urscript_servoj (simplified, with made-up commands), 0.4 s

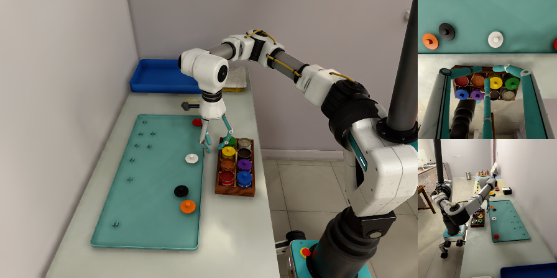R joints 113 56 -85 113 -80 100 -2, 489 -196 103, -2 -1 -100, -51 -86 2, 31, tips 0 -22 199, 19 11 199, -18 11 199. Torso joints 169. Base. Camera 482 488 753, 2 -74 -67, -100 -3 0
servoj([1.9796, 0.9792, -1.4892, 1.9671, -1.3985, 1.7489, -0.0350])
rq_move(210)
set_thumb([0.000, -0.022, 0.199])
set_index([0.019, 0.011, 0.199])
set_middle([-0.018, 0.011, 0.199])
set_torso([0.169])
set_base([0.000, 0.000, 0.0000])

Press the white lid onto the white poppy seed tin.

servoj([1.9079, 0.9513, -1.5172, 1.7542, -1.5001, 1.6825, -0.2332])
set_index([0.018, 0.011, 0.199])
set_middle([-0.019, 0.011, 0.199])
set_base([0.000, 0.000, -0.0001])
